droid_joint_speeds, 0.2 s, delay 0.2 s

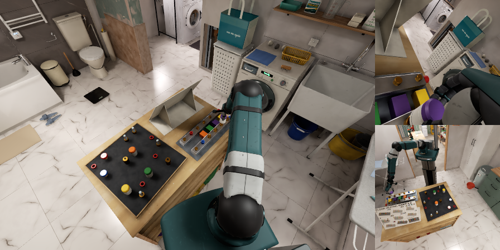R joints 29 68 79 -4 0, 647 -314 145, 0 0 -100, 87 -49 0, 34, tips 15 22 124, 24 71 125, 5 71 125. Torso joints 936. Base. Head -18 52. Camera 12 150 1001, 59 -19 -79, -31 -95 0

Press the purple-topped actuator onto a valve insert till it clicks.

[-0.01, 0.06, -0.04, -0.02, 0.01, 0.80, 0.000, 0.000, 0.000, 0.000, 0.000, 0.000, 0.000, 0.000, 0.000, 0.000, 0.000, 0.000, 0.00, 0.00, 0.00]
